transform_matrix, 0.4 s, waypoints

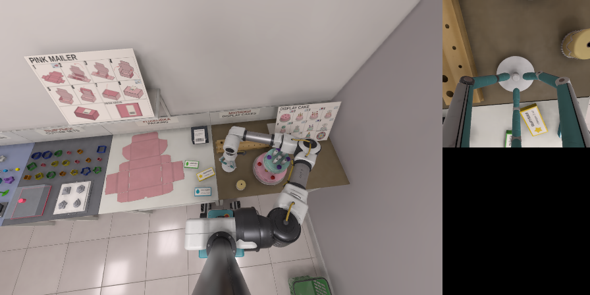R 412 -69 59, -1 0 -100, -86 51 0, 32, tips 0 -22 200, 19 11 199, -19 11 199. Base. Camera 50 -8 1108, 42 -1 -91, -3 -100 0
matrix: -0.507 -0.862 -0.006 0.412 -0.862 0.507 -0.002 -0.069 0.005 0.004 -1.000 0.059; gripper: 0.032; thumb: 0.000 -0.022 0.200; index: 0.019 0.011 0.199; middle: -0.019 0.011 0.199
base: 0.000 0.000 0.000

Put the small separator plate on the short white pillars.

matrix: -0.506 -0.862 -0.003 0.414 -0.862 0.506 0.000 -0.067 0.001 0.002 -1.000 0.025; thumb: 0.000 -0.022 0.199; index: 0.019 0.012 0.199; middle: -0.020 0.011 0.199
